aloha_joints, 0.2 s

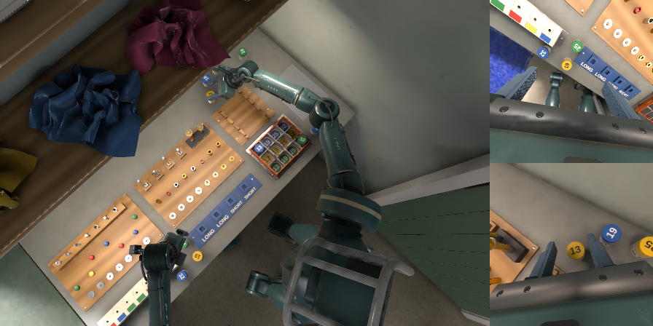R joints 67 62 -66 55 -71 49 -43, 633 -497 85, 65 28 -70, 39 -92 0, 52. L joints 108 26 -91 89 106 -97 64, 472 90 231, 0 0 -100, 0 -100 0, 110. Torso joints 278. Base. Camera 292 -33 1239, 9 -21 -97, -93 -38 0
[1.878, 0.459, -1.592, 1.559, 1.846, -1.688, 1.113, 1.00, 1.163, 1.076, -1.159, 0.967, -1.246, 0.857, -0.747, 0.47, 0.278, 0.000, 0.000, 0.000]

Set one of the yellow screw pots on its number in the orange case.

[1.878, 0.459, -1.592, 1.558, 1.846, -1.688, 1.113, 1.00, 1.146, 1.069, -1.157, 0.958, -1.242, 0.839, -0.764, 0.40, 0.278, 0.000, 0.000, 0.000]
